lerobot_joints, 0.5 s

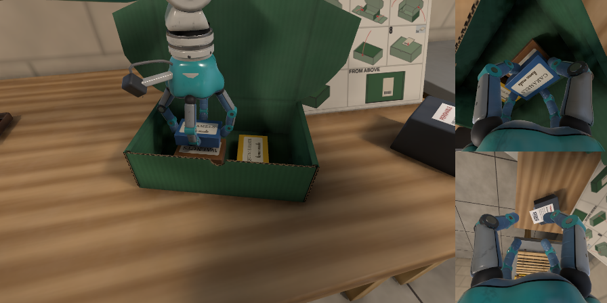R joints 82 78 -59 108 104 -99 66, 425 -328 1089, 1 0 -100, 97 -26 1, 56, tips 0 -34 123, 34 0 123, 0 35 123, -34 0 123. L joints 65 29 -69 86 69 -86 -21, 464 96 822, 0 0 -100, -2 100 0, 70, tips 0 42 123, 30 0 121, 0 -41 123, -30 0 121. Torso joints 450. Base. Head 7 42. Camera 160 10 1050, 74 9 -67, 12 -99 0
{"right_j1.pos": 82.0, "right_j2.pos": 77.9, "right_j3.pos": -59.5, "right_j4.pos": 108.4, "right_j5.pos": 104.2, "right_j6.pos": -99.3, "right_j7.pos": 65.5, "right_grip.pos": 44, "right_thumb_x.pos": 0.0, "right_thumb_y.pos": -34.4, "right_thumb_z.pos": 122.7, "right_index_x.pos": 34.0, "right_index_y.pos": 0.0, "right_index_z.pos": 122.6, "right_middle_x.pos": 0.0, "right_middle_y.pos": 34.6, "right_middle_z.pos": 122.7, "right_ring_x.pos": -34.2, "right_ring_y.pos": 0.0, "right_ring_z.pos": 123.4, "left_j1.pos": 65.2, "left_j2.pos": 28.8, "left_j3.pos": -69.3, "left_j4.pos": 85.7, "left_j5.pos": 69.4, "left_j6.pos": -85.9, "left_j7.pos": -21.5, "left_grip.pos": 55, "left_thumb_x.pos": 0.0, "left_thumb_y.pos": 42.3, "left_thumb_z.pos": 123.0, "left_index_x.pos": 30.2, "left_index_y.pos": 0.0, "left_index_z.pos": 121.5, "left_middle_x.pos": 0.0, "left_middle_y.pos": -40.8, "left_middle_z.pos": 123.2, "left_ring_x.pos": -29.5, "left_ring_y.pos": 0.0, "left_ring_z.pos": 121.4, "t1.pos": 450.1, "forward.pos": 0.0, "left.pos": 0.0, "turn_left.pos": 0.0, "pan.pos": 7.0, "tilt.pos": 41.9}

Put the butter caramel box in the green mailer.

{"right_j1.pos": 82.0, "right_j2.pos": 77.9, "right_j3.pos": -59.5, "right_j4.pos": 108.3, "right_j5.pos": 104.2, "right_j6.pos": -99.3, "right_j7.pos": 65.5, "right_grip.pos": 44, "right_thumb_x.pos": 0.0, "right_thumb_y.pos": -35.0, "right_thumb_z.pos": 122.8, "right_index_x.pos": 34.0, "right_index_y.pos": 0.0, "right_index_z.pos": 122.7, "right_middle_x.pos": 0.0, "right_middle_y.pos": 34.7, "right_middle_z.pos": 122.4, "right_ring_x.pos": -34.9, "right_ring_y.pos": 0.0, "right_ring_z.pos": 123.0, "left_j1.pos": 64.0, "left_j2.pos": 27.8, "left_j3.pos": -70.2, "left_j4.pos": 83.8, "left_j5.pos": 68.0, "left_j6.pos": -84.1, "left_j7.pos": -22.4, "left_grip.pos": 44, "left_thumb_x.pos": 0.0, "left_thumb_y.pos": 39.4, "left_thumb_z.pos": 123.0, "left_index_x.pos": 29.4, "left_index_y.pos": 1.0, "left_index_z.pos": 121.1, "left_middle_x.pos": 0.0, "left_middle_y.pos": -36.8, "left_middle_z.pos": 123.1, "left_ring_x.pos": -28.2, "left_ring_y.pos": 1.0, "left_ring_z.pos": 121.2, "t1.pos": 450.1, "forward.pos": 0.0, "left.pos": 0.0, "turn_left.pos": 0.0, "pan.pos": 7.0, "tilt.pos": 41.9}
